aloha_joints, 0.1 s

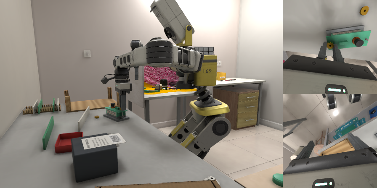R joints 100 52 -76 130 -71 103 -99, 309 -171 915, 0 0 -100, 0 100 0, 110. L joints 101 58 -103 122 -87 84 81, 371 220 807, 0 0 -100, 31 -95 0, 21. Torso joints 261. Base. Camera 284 1124 1022, 0 -99 -17, -100 1 -2
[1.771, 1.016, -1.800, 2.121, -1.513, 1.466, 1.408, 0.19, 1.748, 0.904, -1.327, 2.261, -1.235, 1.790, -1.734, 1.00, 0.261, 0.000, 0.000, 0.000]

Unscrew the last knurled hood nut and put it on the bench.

[1.772, 1.004, -1.800, 2.116, -1.511, 1.465, 1.799, 0.00, 1.749, 0.905, -1.326, 2.260, -1.234, 1.791, -1.735, 1.00, 0.260, 0.000, 0.000, 0.000]
